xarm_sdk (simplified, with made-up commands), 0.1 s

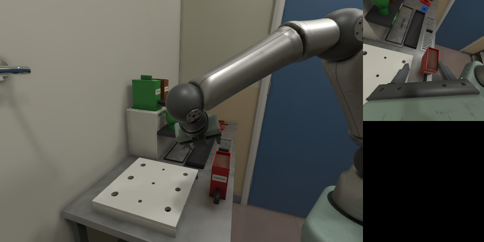R 403 326 209, 31 -65 -69, -68 -66 32, 76. Base. Camera 80 697 437, 72 -62 -31, -64 -77 3
arm.set_servo_cartesian([402.8, 326.5, 209.3, 155.2, -40.6, -29.0])
arm.set_gripper_position(587)
base.move(0.0, 0.0, 0.0)

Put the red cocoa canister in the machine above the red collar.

arm.set_servo_cartesian([389.1, 315.6, 183.8, 159.3, -48.9, -34.8])
